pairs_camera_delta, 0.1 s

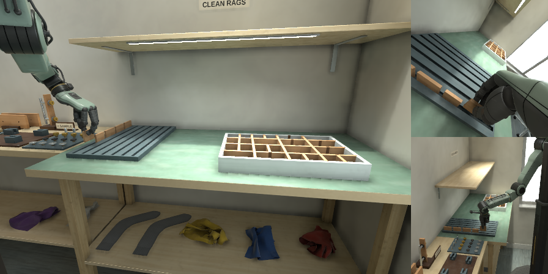R -486 -27 876, 2 96 28, 99 3 -16, 4, tips 20 44 148, 30 67 150, 9 67 150, -13 45 71. Base. Camera 295, -2 -96 -28

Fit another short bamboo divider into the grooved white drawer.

position x=+2 y=-15 z=-5 rotation rx=-0.1 ry=+0.0 rz=+0.0 grip=-4 thumb thumb_x=+2 thumb_y=+15 thumb_z=-5 index index_x=-2 index_y=-7 index_z=-2 middle middle_x=-1 middle_y=-8 middle_z=-3 ring ring_x=+0 ring_y=+0 ring_z=+0 | base forward=+0 left=+0 turn_left=+0.0
